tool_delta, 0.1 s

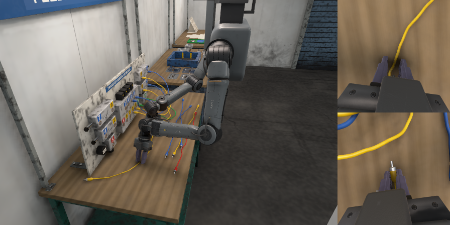R -108 845 1281, 6 93 37, 99 1 -16, 14. L -173 854 962, -19 93 -32, -86 -1 51, 28. Base. Camera 871, -1 49 87, 100 2 0

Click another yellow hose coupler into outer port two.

R505530486500500500486 L499500500 B500500500
